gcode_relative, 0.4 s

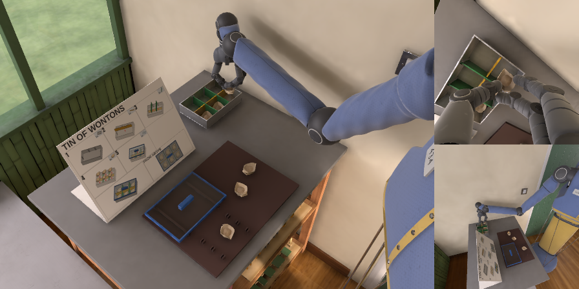R 636 -799 99, -8 6 -100, -99 -10 7, 4, tips 0 -21 177, 15 22 179, -15 -10 161. Base. Camera 417 464 1171, 14 -65 -74, -98 -21 0

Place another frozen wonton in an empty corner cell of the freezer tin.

G91 G1 X3.1 Y1.5 Z-7.9 A-0.4 B2.0 C-3.5 S0.0
